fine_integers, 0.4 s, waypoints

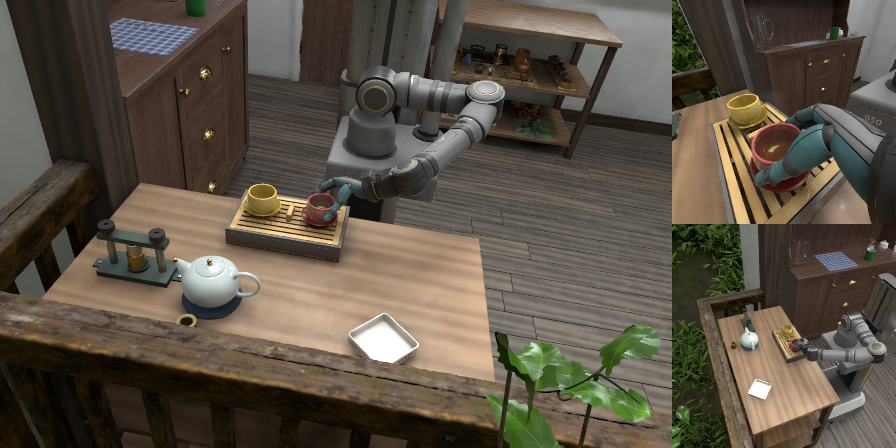R 363 -81 87, 44 -63 -64, -82 -57 0, 62, tips 13 -1 105, 18 73 106, 3 73 105. Base. Camera 1304 36 768, -79 -7 -61, -15 98 9
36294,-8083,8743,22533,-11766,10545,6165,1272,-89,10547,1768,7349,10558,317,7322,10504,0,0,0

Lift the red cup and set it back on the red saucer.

36306,-8027,8765,22569,-11783,10563,4711,1314,1230,10701,1751,6490,10536,342,6751,10472,-1,76,0
